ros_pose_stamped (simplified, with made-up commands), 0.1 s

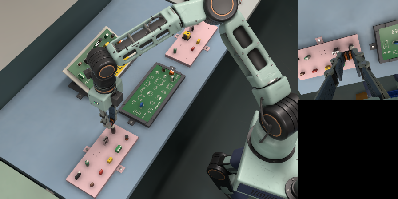R 539 106 108, 1 0 -100, -18 -98 0, 23. Base. Camera 172 693 1158, 21 -55 -81, -93 -36 0
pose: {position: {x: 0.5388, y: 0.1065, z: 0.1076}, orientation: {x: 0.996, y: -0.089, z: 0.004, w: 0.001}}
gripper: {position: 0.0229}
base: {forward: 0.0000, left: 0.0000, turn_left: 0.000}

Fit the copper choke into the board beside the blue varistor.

pose: {position: {x: 0.5280, y: 0.0486, z: 0.1076}, orientation: {x: 0.996, y: -0.090, z: 0.001, w: 0.003}}
gripper: {position: 0.0150}
